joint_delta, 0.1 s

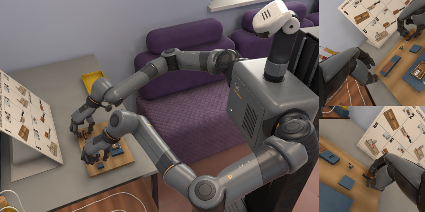R joints 50 62 -54 90 57 -49 32, 704 -265 32, 5 2 -100, 98 21 6, 24, tips 17 27 124, 25 67 124, 6 68 124, -13 40 67. L joints 68 28 -65 90 38 -76 70, 648 -58 80, 2 -4 -100, -99 11 -3, 29, tips 17 -24 123, 26 -70 125, 6 -69 125, -13 -40 67. Torso joints 515. Base. Camera 565 660 866, -16 -77 -62, -97 22 -2

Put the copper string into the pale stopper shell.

R500500500500500500500491t500505500i500496500m500496500r500500500 L500500500500500500500499t500500500i500500500m500501500r500500500 B500500500
